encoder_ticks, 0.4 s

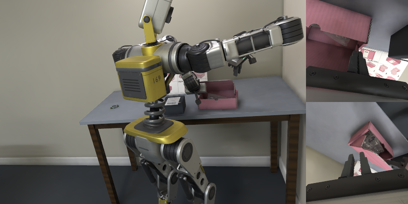R joints 110 60 -112 120 85 -54 -18, 455 -183 207, 37 29 -88, -92 24 -31, 16. L joints 95 -10 -129 112 49 -100 155, 392 20 97, 78 28 -56, -36 93 -3, 2. Torso joints 433. Base. Camera -717 -679 571, 67 66 -35, 64 -75 -17
3294,2735,771,3412,3013,1430,1847,16,3123,1935,579,3321,2601,908,3807,2,433,0,0,2048

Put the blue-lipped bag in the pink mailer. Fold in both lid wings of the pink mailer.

3311,2428,786,3266,3118,1309,1701,88,3126,1937,582,3325,2601,906,3808,0,431,0,0,2048
